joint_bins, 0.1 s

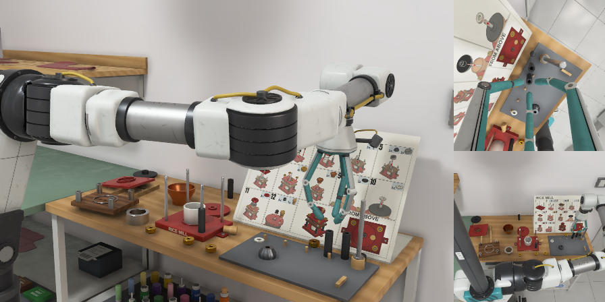R joints 89 88 -77 83 -92 98 -1, 440 -589 105, 0 0 -100, -100 7 0, 29, tips 0 -21 199, 18 10 199, -18 10 199. Torso joints 318. Base. Camera -531 -906 471, 83 50 -22, 52 -85 2

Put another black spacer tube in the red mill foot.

124 129 125 130 129 122 129 42 128 128 128 128 128 128 128 128 128 128 128 128 128
